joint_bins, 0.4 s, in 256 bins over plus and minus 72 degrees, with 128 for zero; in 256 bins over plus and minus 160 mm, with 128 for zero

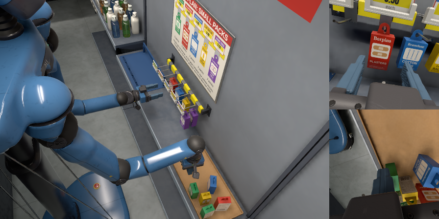R joints 4 17 89 0 -106 -86, 534 -251 915, 0 -1 -100, 99 -14 0, 0. L joints 10 -10 87 -39 15 38, 576 264 948, 100 1 -2, 1 -100 0, 67. Torso joints 760. Base. Camera 177 -697 1988, 28 59 -76, 93 -38 4

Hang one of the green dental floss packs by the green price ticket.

138 131 130 128 123 118 60 120 121 131 159 128 98 183 128 128 128 128
